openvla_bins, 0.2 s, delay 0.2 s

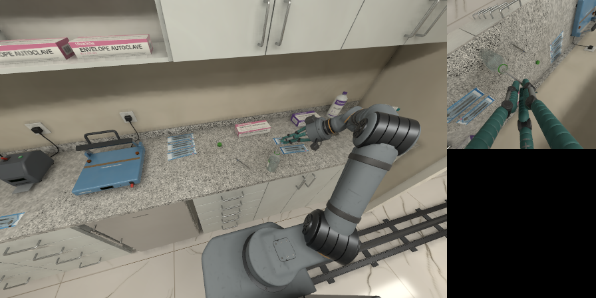R 321 -45 786, -56 22 80, -79 15 -59, 10. Camera 792, 0 -69 -72

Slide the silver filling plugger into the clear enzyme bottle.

129 141 140 128 128 128 14
